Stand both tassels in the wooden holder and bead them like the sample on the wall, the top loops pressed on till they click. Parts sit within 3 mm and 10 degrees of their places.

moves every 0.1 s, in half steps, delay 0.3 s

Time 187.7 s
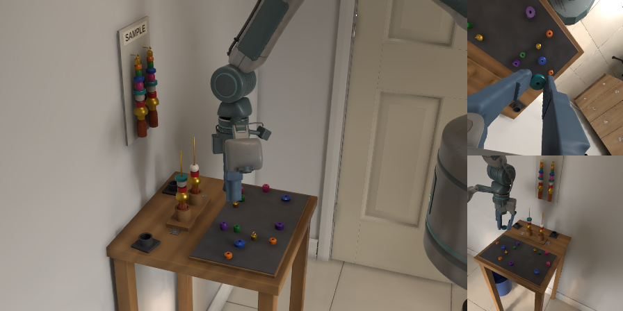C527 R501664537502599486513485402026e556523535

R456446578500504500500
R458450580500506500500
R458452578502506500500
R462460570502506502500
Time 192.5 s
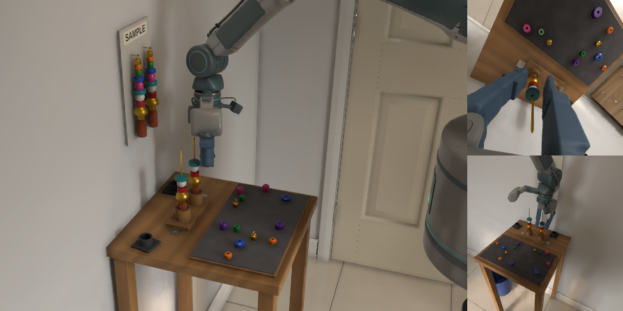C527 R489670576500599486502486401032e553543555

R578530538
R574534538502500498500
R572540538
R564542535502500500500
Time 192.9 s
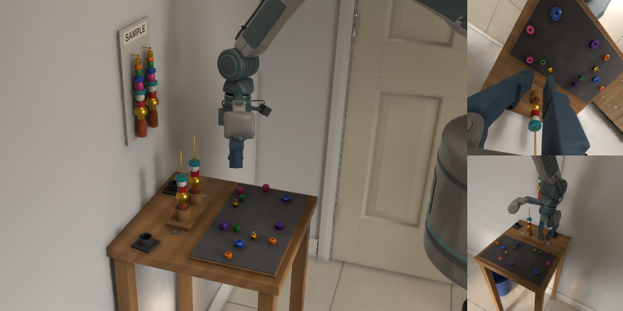C527 R506674583500599487502487401022e559536561

R552544531504500500500
R539540522
R523534513
R512524507
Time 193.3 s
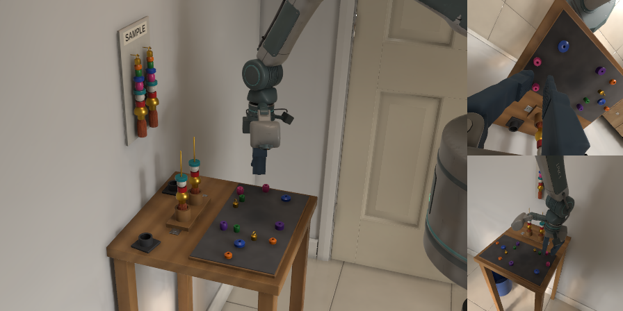C527 R520683591500599488502488401022e563538568

R506516502
R504508500502500500500
hold
hold
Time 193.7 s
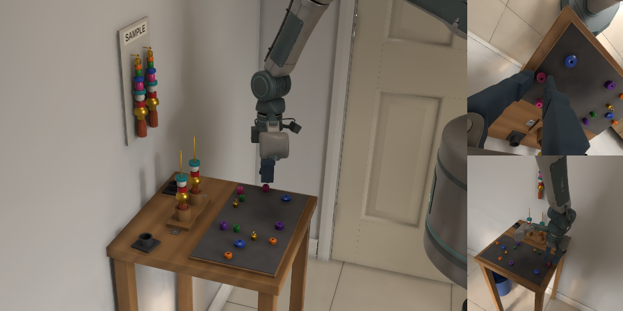C527 R525690593500599489503489401022e563543572

R500498498
hold
hold
hold
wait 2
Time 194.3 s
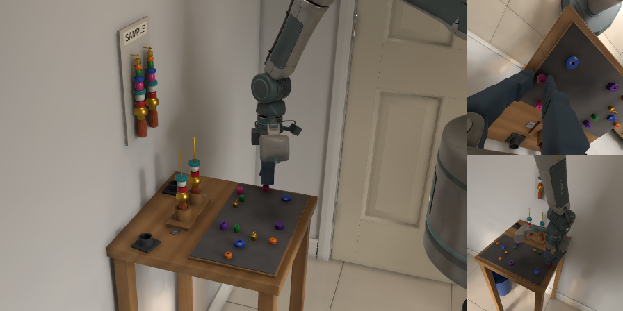C527 R525691593500599489503489401022e563544572

hold
R500498498
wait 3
R500498494
R499500490
R497508490
R498514492
R500520496
R502520498
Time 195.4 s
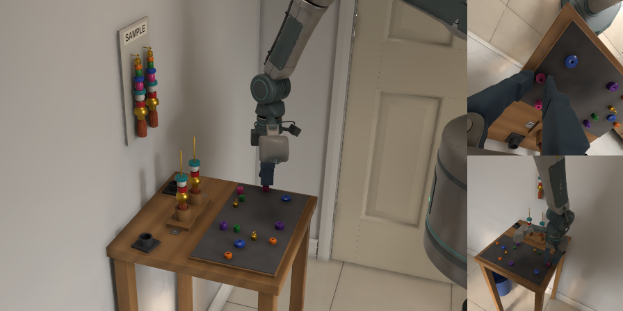C527 R524692592500599490503490401022e562545572

R502518498
R502514498
hold
R500500500
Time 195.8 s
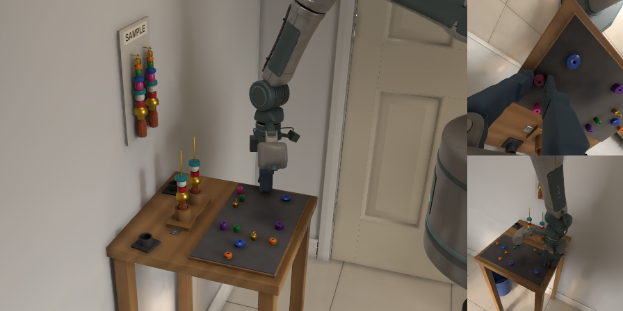C527 R524696592500599489503489401022e561548572

R500500500500500500491
hold
hold
R502500498
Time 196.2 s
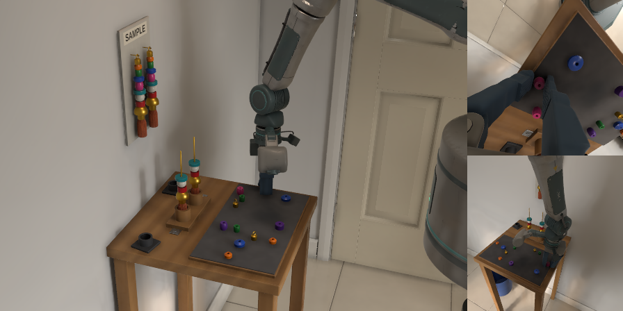C527 R524698592500599489502489401022e561549572

R502498498
R502492498500500500494
R502480498
R502462498
R500446498
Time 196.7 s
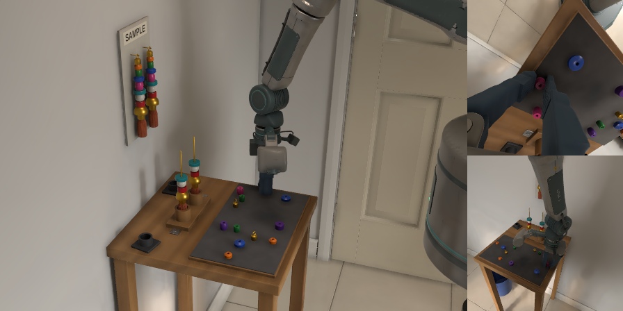C527 R524698592500599489502489401018e561550572

R486428493
R471416488500500500500
R455412482
R445414479
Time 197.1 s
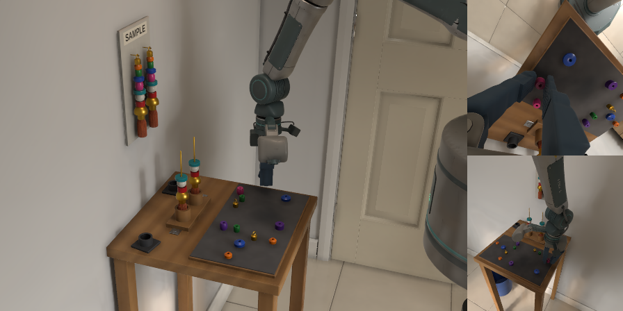C527 R523687591500599489502489401018e563541570

R435416477
R431420474
R429424474
R427426474
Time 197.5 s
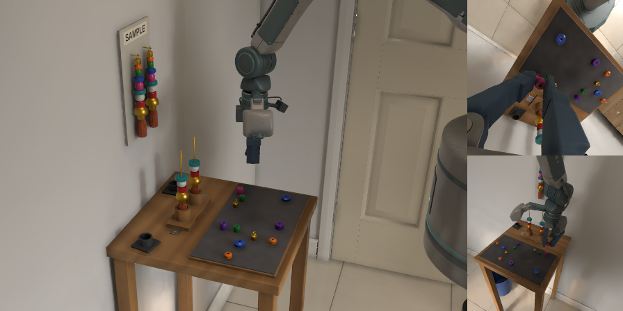C527 R513671588500599490502490401018e563533565

R425430472
R423434472
R431446474
R443460479
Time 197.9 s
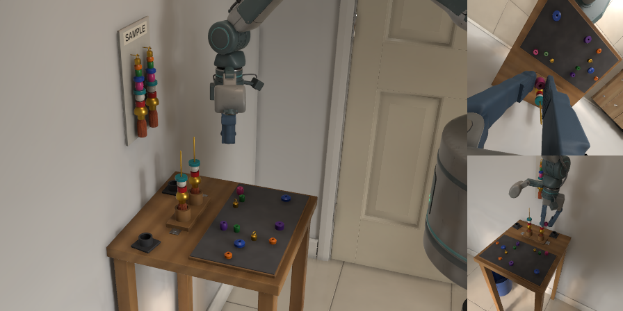C527 R495654582501599490502490401018e561528556

R459474486
R471484488
R482490493
R490494495
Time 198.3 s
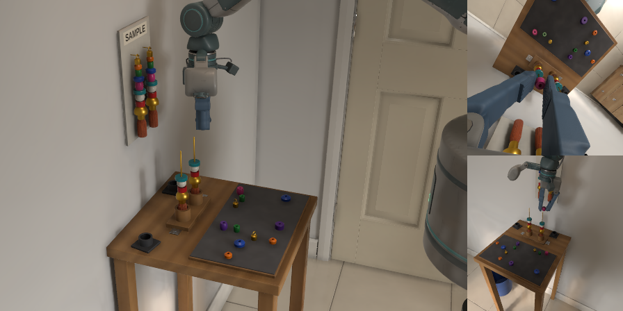C527 R483646578501599490502490401018e558531553

R496496498
hold
R502498500
hold
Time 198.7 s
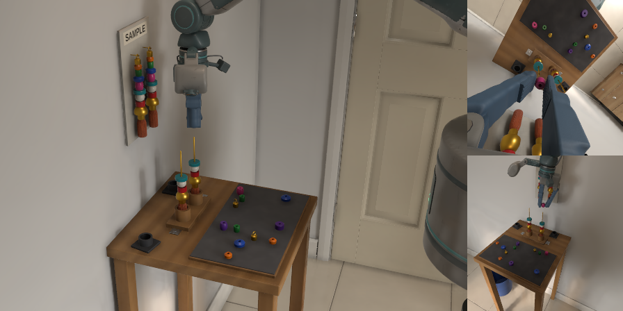C527 R479644577501599490502490401018e556533551

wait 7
R504508498
R504520498
R502528498
R502526500
R502526500
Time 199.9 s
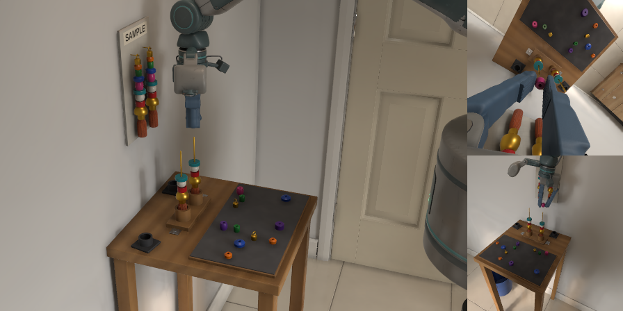C527 R478645577500599490502490401018e555534551

R504524500
R502530500
R504536498
R502540498
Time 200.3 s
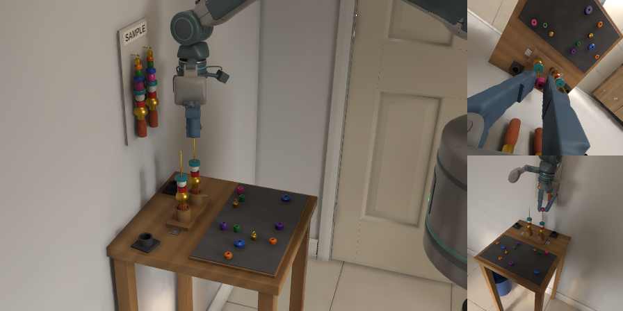C527 R478652577501599490502490401018e554538552

R502538500
R502540500
R502536500
R504526500
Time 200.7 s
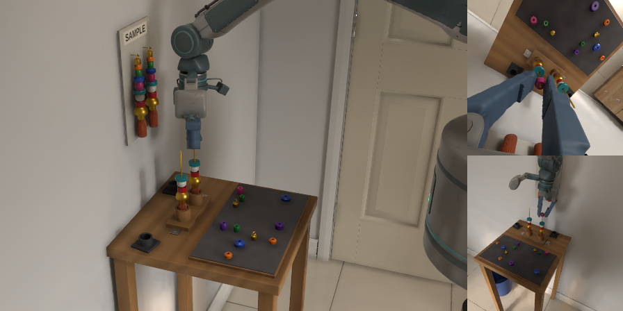C527 R478660577501599490502490401018e552544553

R504512500
R504504500
hold
hold
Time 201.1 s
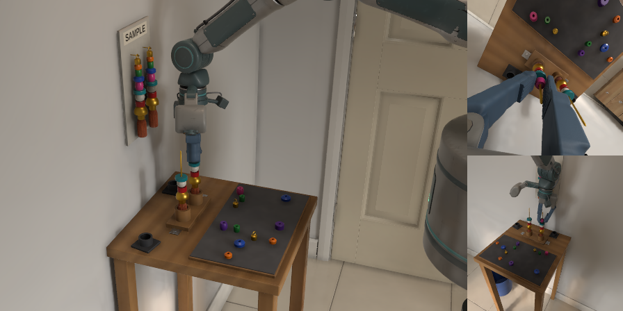C527 R478668577500599490502490401018e550548553

hold
R502496498500500500510
R502496498500500500505
hold
hold
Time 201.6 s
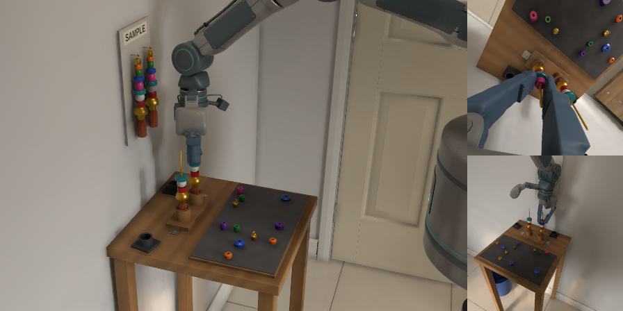C527 R479668577500599490502490401018e550548553

hold
hold
R506496500
R512496499
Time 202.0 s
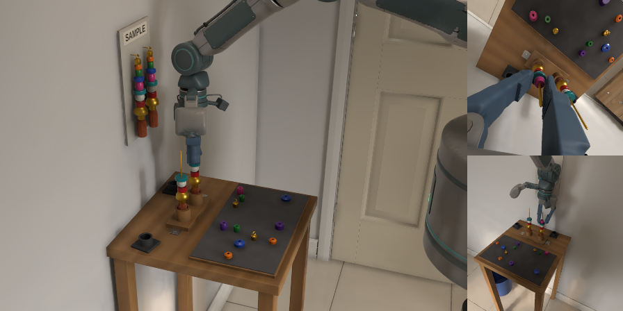C527 R478668577501599490502490401023e550548553

R524494497
R540492498
R550492501
R552496505
R548504510500494500500
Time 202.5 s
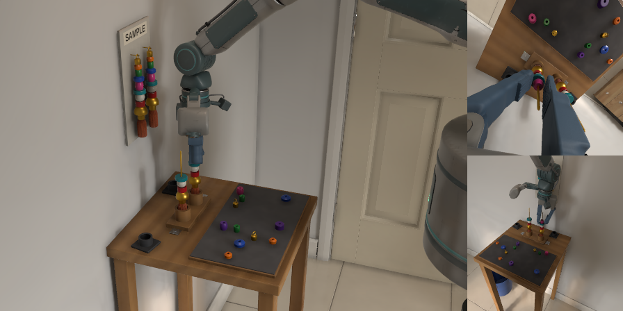C527 R481668576501599490502490401023e551546553

R545508514500486500500
R543514516500476500500
R539516520500468500500
R537520522500466500500
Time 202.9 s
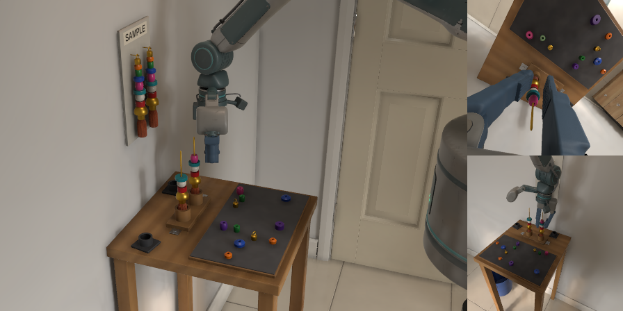C527 R492668578500599490505490401023e555538555

R535524522500464498500
R533526522500464498500
R531528522502464500500
R529530522502464500500
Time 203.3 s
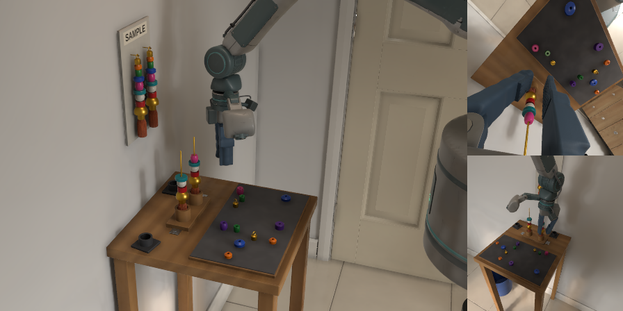C527 R500672582502599490528489405023e557539559

R525532519500464500500
R521536519500464500500
R519538519502464500500
R515536515502466500500
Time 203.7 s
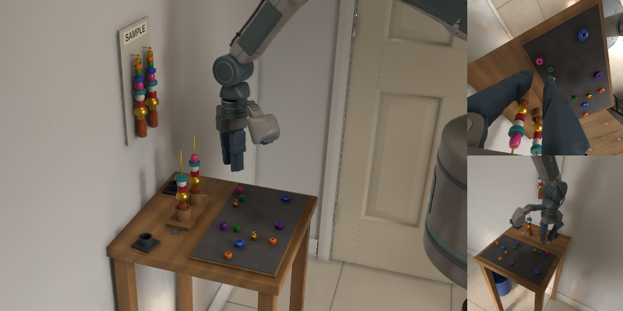C527 R505678586505599491550490414023e557541562

R512532509500470500500
R508524504500478500500
R504516502502490500500
R502508500
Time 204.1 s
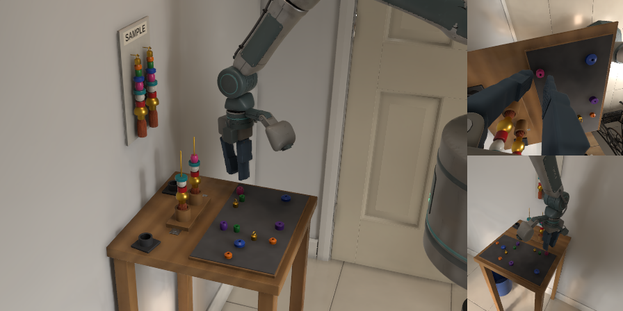C527 R509687590507599492573489433023e556549565

R502504498
hold
hold
hold
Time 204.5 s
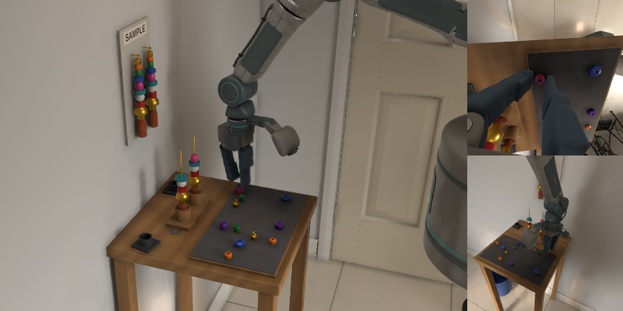C527 R510691591508599493578490438023e555551565

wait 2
R504506498
R504516496
R504524496
R504522498
R504520498
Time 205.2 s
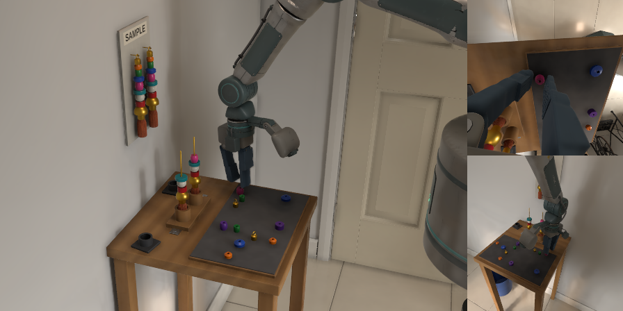C527 R510692591508599494578490438023e555552565

R502514500
R500506500
hold
R502500498
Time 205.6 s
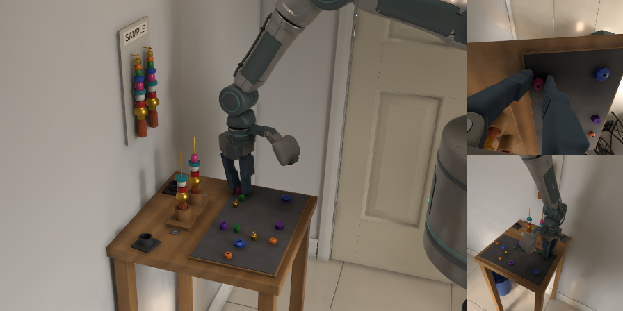C527 R510698590508599493578490438023e554556566

R502500498500500500490
hold
hold
hold
hold
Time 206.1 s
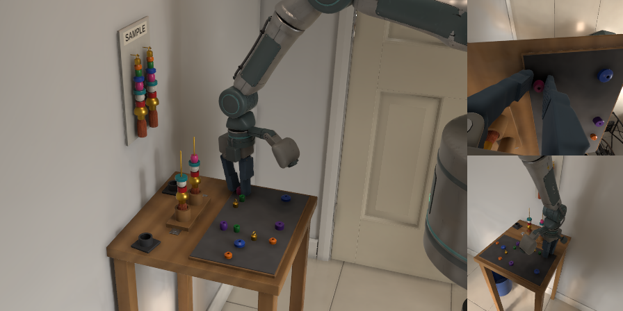C527 R510698590508599494578490438023e554557566

hold
R502498498500500500495
R502490498
R502480498
R502462498
R502446498
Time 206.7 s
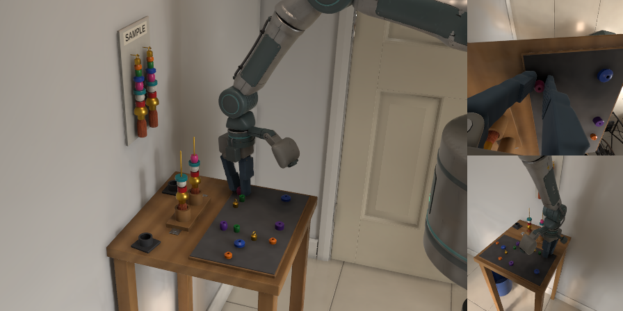C527 R510698590508599494578490438017e554557566

R500428492500510500500
R497414486500520500500
R487408477498524500500
R477412471498524500500
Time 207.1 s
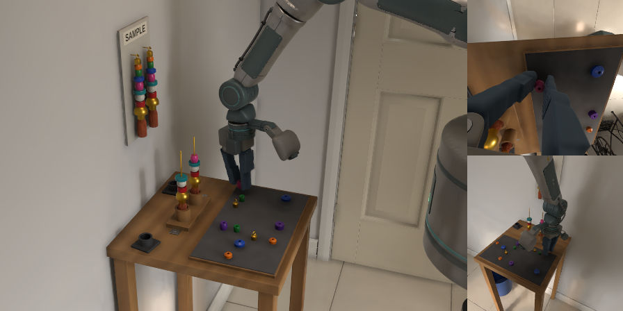C527 R510690590508599494577490437017e556547564

R470420466498526500500
R464424462500526500500
R456428456500526500500
R452432453498526500500
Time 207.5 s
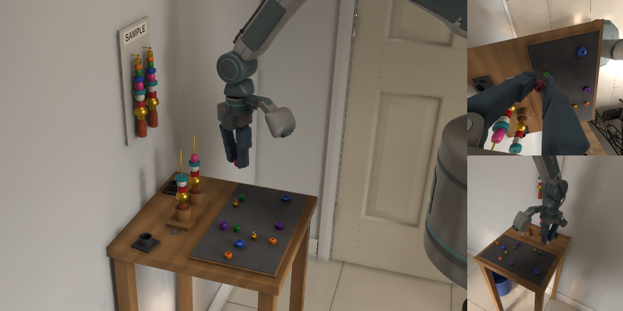C527 R507673586506600492566490426017e558537560

R448438453498526500500
R446444453498526500500
R443448449500526500500
R441454449500526502500
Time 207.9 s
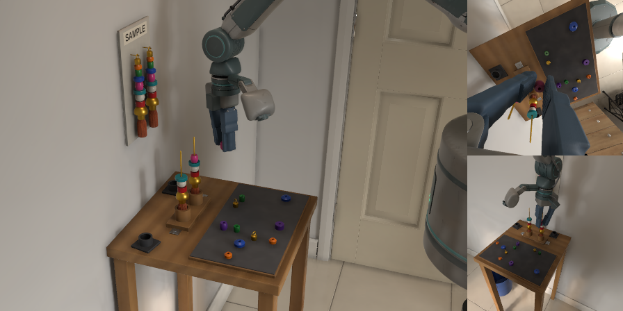C527 R498658577505599491550490414017e559529553

R442464453500526502500
R448476459498528502500
R462486468498526502500
R473492479500524502500
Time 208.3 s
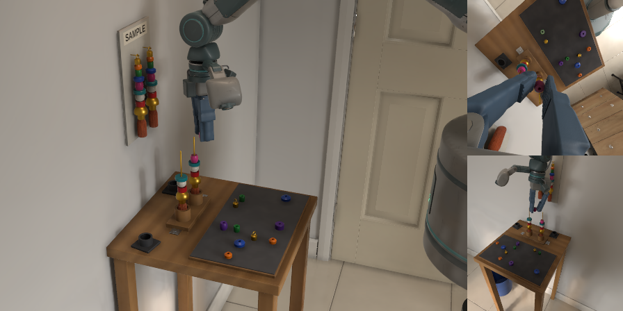C527 R483647566503600491530490405017e555529545

R483494487500516502500
R490496491
hold
R500498500
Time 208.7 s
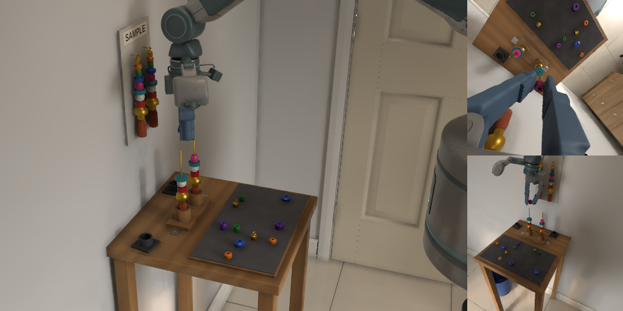C527 R475644560501599490512490401017e553532542

hold
hold
hold
R504496500
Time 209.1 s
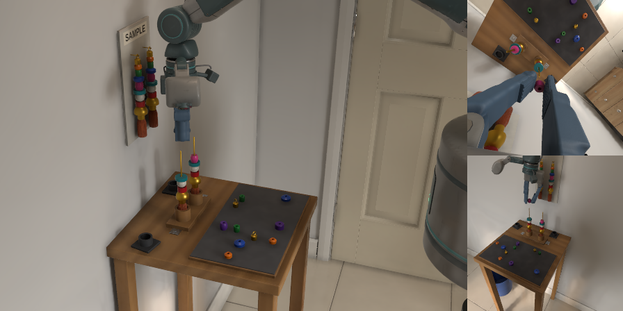C527 R473644559501599490511490401017e553532542

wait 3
R504510498
R506520496
R504528496
R504526500
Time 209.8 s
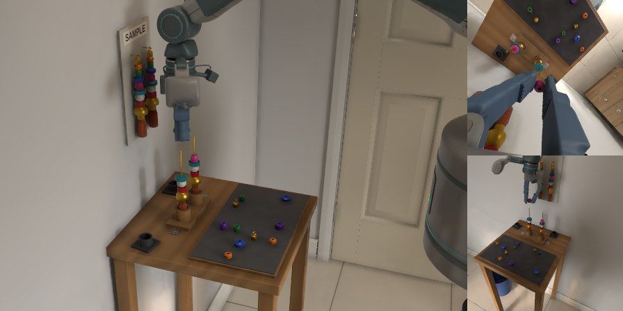C527 R473644559501599490511490401017e553532542

R504526500
R504524500
R502530500
R502536500
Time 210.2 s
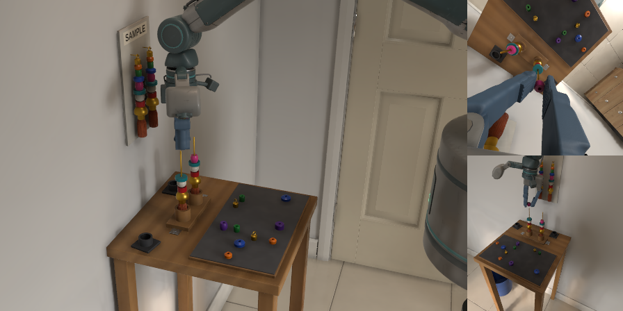C527 R474651558501599490511490401017e551536542

R504540500
R502538500
R502538502
R504538502
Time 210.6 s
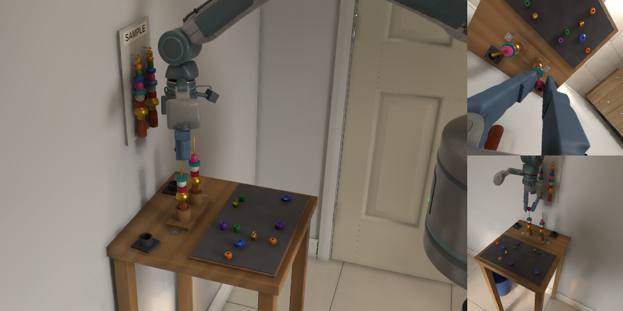C527 R474657558501599490511490401017e550540542

R504526500
R504512500
hold
R504498500
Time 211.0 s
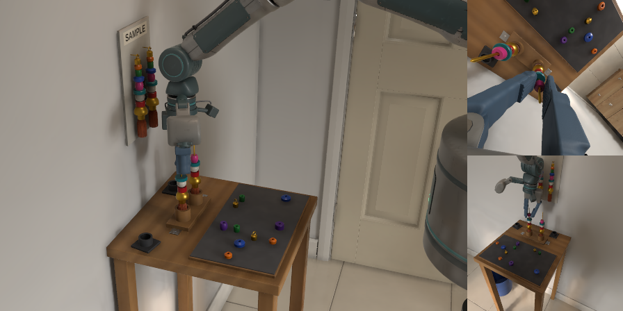C527 R474666558501599490511490401017e548546543

hold
hold
R502498500500500500510
R502498500500500500506
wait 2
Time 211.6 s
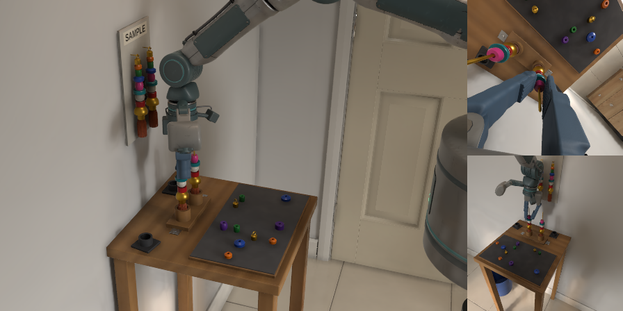C527 R474668558501599490511490401017e547547543

hold
hold
R506496500
R512494499
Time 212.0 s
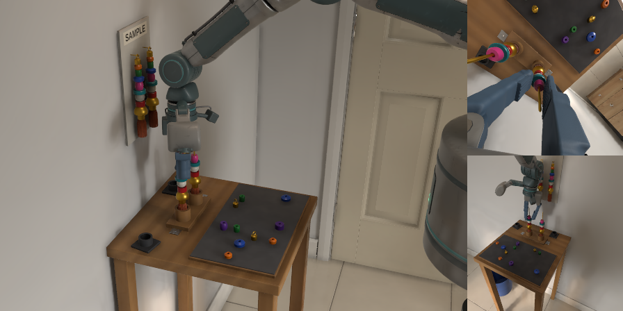C527 R474668558501599490511490401023e547547543

R526492499
R542490502
R560494509500500500504
R577500518
